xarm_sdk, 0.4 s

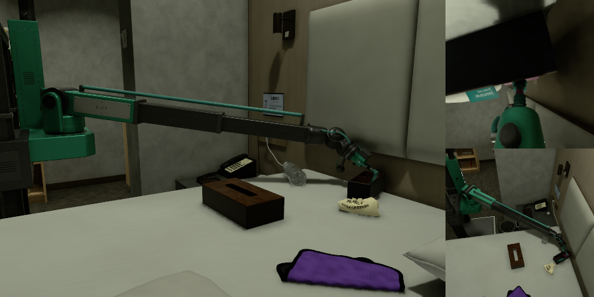R 988 -790 690, 31 -75 -59, 93 37 2, 40. Camera -47 -1568 1007, 47 87 -18, 88 -48 -1
arm.set_servo_cartesian([988.0, -790.3, 690.1, 177.7, 53.7, 109.7])
arm.set_gripper_position(850)

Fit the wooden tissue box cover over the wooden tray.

arm.set_servo_cartesian([974.0, -788.3, 732.0, 173.4, 52.0, 104.5])
